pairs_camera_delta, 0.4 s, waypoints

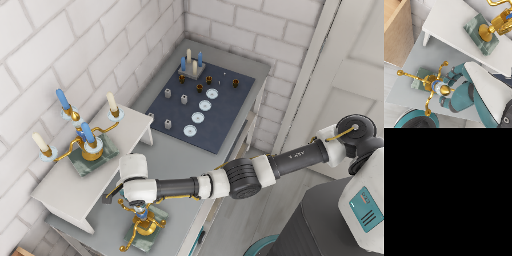R -177 238 1082, 33 73 59, -71 -22 67, 31, tips 15 24 124, 24 70 125, 6 70 125, -10 41 62, -22 40 56. Base. Camera 1272, -1 -58 -82

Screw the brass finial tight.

position x=+0 y=+2 z=+0 rotation rx=-0.6 ry=-29.0 rz=-40.8 grip=+1 thumb thumb_x=+0 thumb_y=+0 thumb_z=+0 index index_x=+0 index_y=+0 index_z=+0 middle middle_x=+0 middle_y=+0 middle_z=+0 ring ring_x=+0 ring_y=+0 ring_z=+3 little little_x=+0 little_y=+0 little_z=+3 | base forward=+0 left=+0 turn_left=+0.0
